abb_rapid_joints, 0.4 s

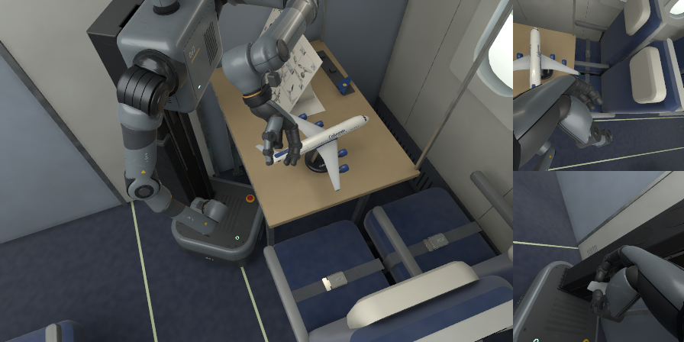R joints -15 24 -37 54 -126 65 5, 53 -182 607, -2 22 -98, -97 24 7, 6, tips 17 29 108, 25 58 109, 6 45 65, -13 42 58. L joints 99 11 -61 86 -114 85 -15, 420 -291 1286, 16 -80 -58, -57 -56 61, 50, tips 17 -13 124, 27 -80 125, 6 -80 124, -13 -40 67. Torso joints 811. Base. Camera 530 -736 1939, -20 51 -84, 96 27 -6
T_ROB_R: MoveAbsJ [-15.1,24.4,-36.5,54.0,-125.5,65.1,4.7], vmax, fine, tool0;
T_ROB_R: g_MoveTo 5.5;
T_ROB_R: Set_thumb [17.3,29.3,107.9];
T_ROB_R: Set_index [24.9,57.8,108.7];
T_ROB_R: Set_middle [5.6,44.9,65.3];
T_ROB_R: Set_ring [-13.5,42.5,57.9];
T_ROB_L: MoveAbsJ [98.5,11.3,-61.0,85.8,-114.2,84.6,-15.3], vmax, fine, tool0;
T_ROB_L: g_MoveTo 50.0;
T_ROB_L: Set_thumb [16.6,-13.5,123.5];
T_ROB_L: Set_index [26.5,-79.8,125.0];
T_ROB_L: Set_middle [5.6,-80.1,124.5];
T_ROB_L: Set_ring [-13.1,-40.4,66.7];
Set_torso [811.4];
Set_base [0.0,0.0,0.0];

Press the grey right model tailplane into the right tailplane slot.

T_ROB_R: MoveAbsJ [-15.3,24.6,-36.6,54.4,-125.5,65.3,4.9], vmax, fine, tool0;
T_ROB_R: g_MoveTo 0.0;
T_ROB_R: Set_thumb [18.7,34.3,105.9];
T_ROB_R: Set_index [25.0,54.8,107.2];
T_ROB_R: Set_middle [5.6,44.9,65.2];
T_ROB_R: Set_ring [-13.4,42.5,57.8];
T_ROB_L: MoveAbsJ [98.6,11.4,-61.0,85.8,-114.1,84.7,-15.3], vmax, fine, tool0;
T_ROB_L: g_MoveTo 58.2;
T_ROB_L: Set_thumb [16.6,3.6,124.5];
T_ROB_L: Set_index [28.6,-98.0,126.0];
T_ROB_L: Set_middle [5.6,-51.8,102.3];
T_ROB_L: Set_ring [-13.2,-40.2,66.5];
